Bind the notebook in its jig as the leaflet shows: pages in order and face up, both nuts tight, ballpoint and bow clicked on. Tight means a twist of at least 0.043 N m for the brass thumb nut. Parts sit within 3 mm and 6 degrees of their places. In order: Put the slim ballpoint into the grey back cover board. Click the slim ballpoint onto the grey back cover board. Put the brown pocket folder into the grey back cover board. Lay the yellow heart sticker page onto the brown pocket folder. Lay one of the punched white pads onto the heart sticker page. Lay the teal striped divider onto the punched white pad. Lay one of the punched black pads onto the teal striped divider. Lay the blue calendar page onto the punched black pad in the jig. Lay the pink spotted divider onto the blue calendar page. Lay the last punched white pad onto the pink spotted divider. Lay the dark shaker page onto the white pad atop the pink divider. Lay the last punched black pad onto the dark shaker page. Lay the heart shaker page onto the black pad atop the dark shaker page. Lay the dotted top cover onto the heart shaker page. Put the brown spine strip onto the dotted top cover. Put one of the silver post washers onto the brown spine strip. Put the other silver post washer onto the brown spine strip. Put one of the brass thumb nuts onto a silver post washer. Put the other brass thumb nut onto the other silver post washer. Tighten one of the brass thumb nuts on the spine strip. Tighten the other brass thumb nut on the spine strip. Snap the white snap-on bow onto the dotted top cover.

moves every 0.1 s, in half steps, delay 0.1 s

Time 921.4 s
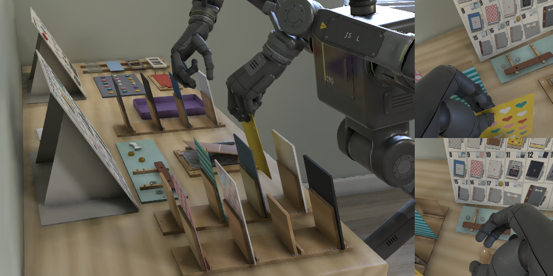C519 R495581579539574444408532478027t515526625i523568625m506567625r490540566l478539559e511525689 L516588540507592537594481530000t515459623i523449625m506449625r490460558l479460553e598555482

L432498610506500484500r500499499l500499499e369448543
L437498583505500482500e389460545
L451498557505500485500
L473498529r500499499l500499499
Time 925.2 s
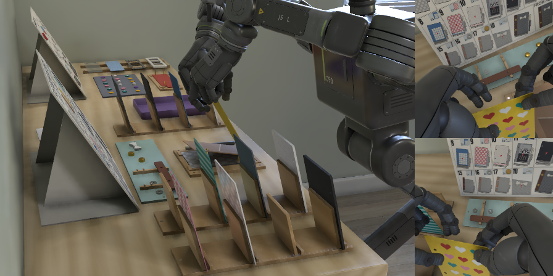C519 R500588574541570441409536480000t515543624i523553625m507552626r490541558l478541552e509525684 L503588558518590541591469529034t515477624i524429625m506429625r490460564l478460558e575547491

hold
R496504509501500494500 Lr500500501
R488514522505500485500r500501499
R477524534509500470500
R469530544514498458500
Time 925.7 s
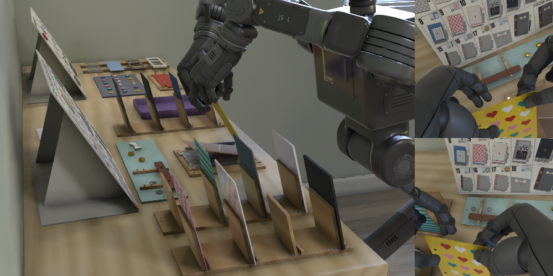C519 R498590576545568442411542481000t515543624i523553625m507552626r490542556l478542551e507530686 L503588558518590541591469529034t515478624i524429625m506429625r490460565l478460559e575547491

R464534547517496449500
R464534547519494445500
R465534546521494444500
R470538545524496444500e474554471
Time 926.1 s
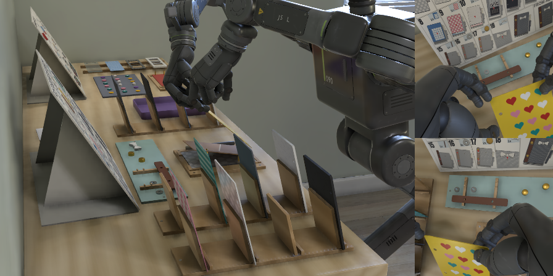C519 R492596585567555451432572486000t515543624i523553625m507552626r490543556l478542551e500544687 L503588558518590541591469529034t515478624i524429625m506429625r490460565l478460559e575547491

R474544548528500444500e479544464
R479550549532502446500
R482554550536504449500
R486562549536504453500 L501498502
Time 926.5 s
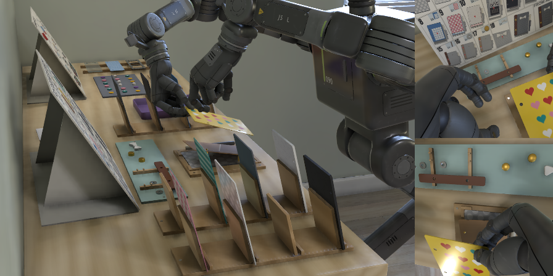C519 R487605594584535459463593503000t515543624i523553625m507552626r490543556l478542551e497553680 L503588558518590541591469529034t515478624i524429625m506429625r490460565l478460559e575547491

R491562541531504463500
R497556525519502478500
R500540512508500490500
R500522504
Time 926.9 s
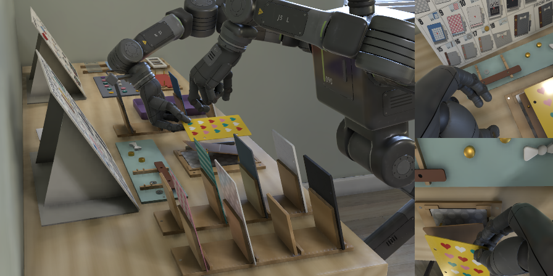C519 R486616601590522462484597520000t515543624i523553625m507552626r490543556l478542551e495561675 L503588558518590541591469529034t515478624i524429625m506429625r490460565l478460559e575547491

R501508502502500499500
hold
hold
hold
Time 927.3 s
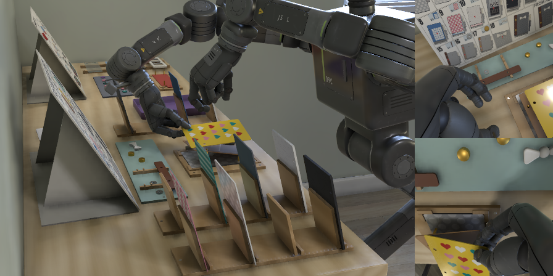C519 R486618601590522463485597521000t515543624i523553625m507552626r490543556l478542551e495562674 L503588558518590541591469529034t515478624i524429625m506429625r490460565l478460559e575547491

R505500490496498505500
R509500480493496507500
R509498480t504537479i497483491m497480487
R507498488497498502500
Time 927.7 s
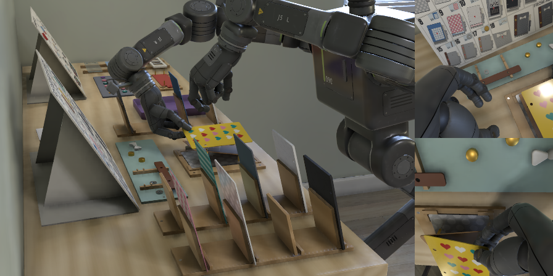C519 R487618598590523464482597518000t515543624i521553625m507552626r490543556l478542551e494562674 L503588558518590541591469529034t515478624i524429625m506429625r490460565l478460559e574547491

hold
Ri500481491
R501498502
hold
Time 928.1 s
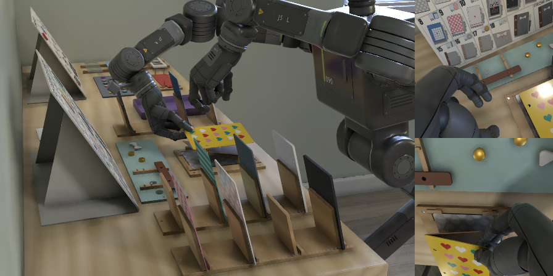C519 R487618598590523464482597517000t515543624i523553625m507552625r490543556l478542551e494562673 L503588558518590541591469529034t515478624i524429625m506429625r490460565l478460559e574547491

Rt503537479i497483492
R501502502
R501510502501500502500e500498493
R501516502
